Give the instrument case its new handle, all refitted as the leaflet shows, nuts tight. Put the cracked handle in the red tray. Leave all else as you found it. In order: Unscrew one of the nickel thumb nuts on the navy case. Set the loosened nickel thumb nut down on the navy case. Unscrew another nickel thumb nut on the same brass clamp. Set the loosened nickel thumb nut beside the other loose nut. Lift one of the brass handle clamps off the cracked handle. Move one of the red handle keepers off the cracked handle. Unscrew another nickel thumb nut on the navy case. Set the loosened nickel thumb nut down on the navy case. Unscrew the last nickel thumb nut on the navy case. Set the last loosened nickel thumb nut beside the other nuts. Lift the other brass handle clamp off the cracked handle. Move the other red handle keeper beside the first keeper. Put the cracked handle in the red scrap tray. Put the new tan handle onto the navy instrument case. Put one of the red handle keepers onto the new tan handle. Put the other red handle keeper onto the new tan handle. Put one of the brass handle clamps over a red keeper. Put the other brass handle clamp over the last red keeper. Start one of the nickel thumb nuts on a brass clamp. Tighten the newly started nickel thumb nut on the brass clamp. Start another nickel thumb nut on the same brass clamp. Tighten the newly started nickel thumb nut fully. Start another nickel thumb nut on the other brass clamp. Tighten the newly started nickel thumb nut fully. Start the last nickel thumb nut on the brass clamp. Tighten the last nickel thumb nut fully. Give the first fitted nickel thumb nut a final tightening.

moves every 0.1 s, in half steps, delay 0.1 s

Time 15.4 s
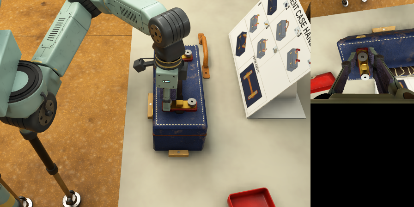C551 R505662388500600500513500599030e448624455

hold
R500500500500494500488
R502500501500470500500e489478495
R500500500500442500500
R500500500500414500500
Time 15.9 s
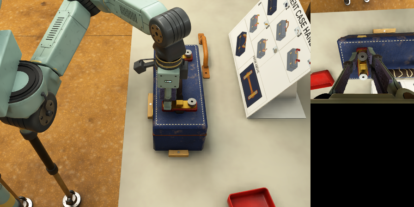C551 R505662388500600500499500600023e447623454

R500500500500402500500e484466491
R500500500500408500494e491482495
R500500500500428500510e500500500
R500500500500486500507
R500500500500544500500
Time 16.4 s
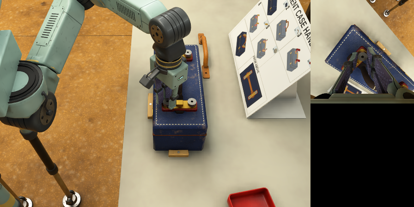C551 R505662388500600500432500574025e443616453

R500500500500582500500
R500500500500598500500e527546506
R500500500500594500500e512518502
R500500500500572500488e504502499
R498500499500514500500
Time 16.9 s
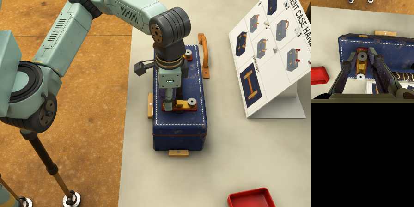C551 R505662388500600500500500600029e448625455

R500502500500456500500
R500500500500418500500
R500500500500400500500e471446487
R500500500500406500494e480464490
R500500500499428502510e497492497
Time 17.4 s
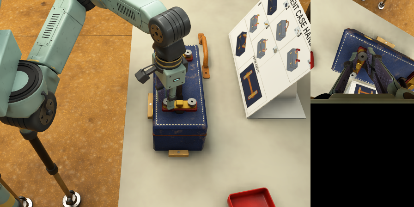C551 R505662388501600500449500586023e444618453

R500500500499488502507
R500500500500542500500
R500500500501582498500
R500500500500600500500e527546506
R500502500502592501500e512516502
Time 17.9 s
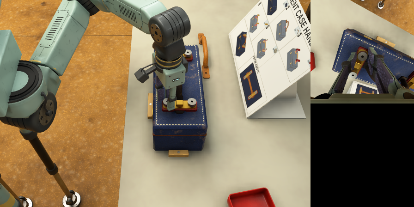C551 R505662388500600500469501595030e446622454

R500500500502570501488e502498499
R498500499500516500500
R500500500500458500500
R500500500500418500500
R500500500500398500500
